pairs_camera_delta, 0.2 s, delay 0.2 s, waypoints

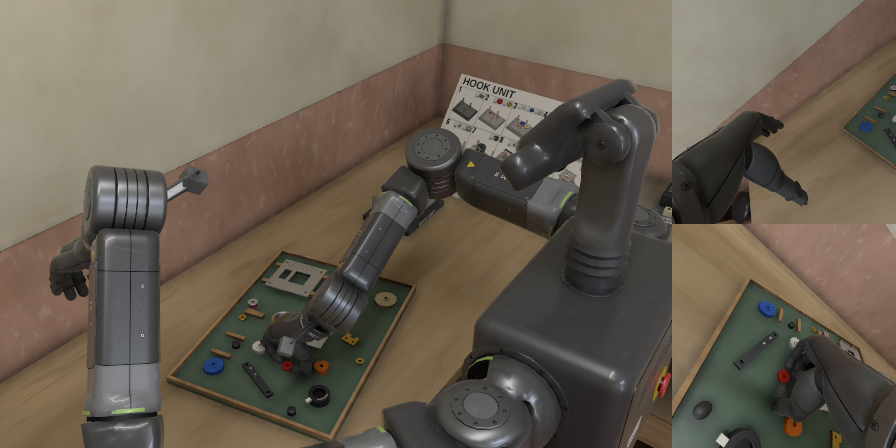R -86 259 1136, 1 84 55, -78 -34 53, 14, tips 17 26 107, 17 68 109, 6 43 75, -10 41 66, -21 39 59. L -279 99 802, 1 83 55, 78 34 -53, 96, tips 15 12 123, 21 -106 124, 4 -106 125, -13 -107 122, -28 -104 102. Base. Camera 845, -1 -84 -55

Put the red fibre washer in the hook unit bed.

R: position x=+0 y=+0 z=+0 rotation rx=-0.1 ry=+0.5 rz=+0.4 grip=-10 thumb thumb_x=+1 thumb_y=+5 thumb_z=-1 index index_x=+2 index_y=-10 index_z=-1 middle middle_x=+0 middle_y=+0 middle_z=+0 ring ring_x=+0 ring_y=-1 ring_z=+0 little little_x=+0 little_y=-1 little_z=+0 | L: position x=+0 y=+0 z=+0 rotation rx=-0.2 ry=-0.1 rz=+0.0 | base forward=+0 left=+0 turn_left=+0.0
